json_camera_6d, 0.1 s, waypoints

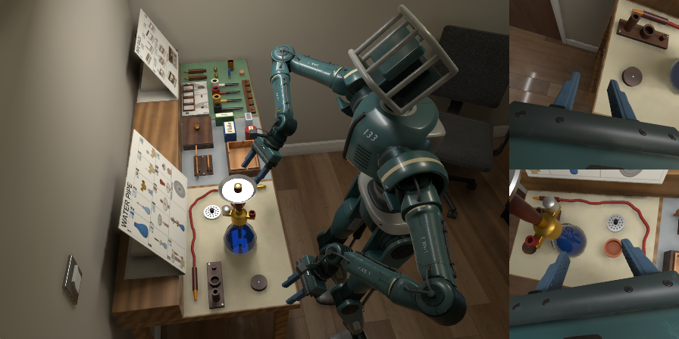R -13 10 1486, -56 76 34, -46 -63 63, 80. L 101 365 1267, -63 62 47, -18 -70 69, 44. Base. Camera 1291, 0 -70 -71
{"right": {"position": [-0.013, 0.010, 1.486], "rotation": [-0.692, -0.191, -0.696, -0.461, -0.625, 0.630], "gripper": 0.080}, "left": {"position": [0.101, 0.365, 1.267], "rotation": [-0.757, -0.353, -0.551, -0.179, -0.699, 0.693], "gripper": 0.044}, "base": [0.000, 0.000, 0.000]}

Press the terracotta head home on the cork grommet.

{"right": {"position": [-0.032, 0.068, 1.564], "rotation": [-0.719, -0.231, -0.655, -0.387, -0.650, 0.654], "gripper": 0.080}, "left": {"position": [0.101, 0.364, 1.267], "rotation": [-0.757, -0.350, -0.553, -0.182, -0.699, 0.691], "gripper": 0.044}, "base": [0.000, 0.000, 0.000]}
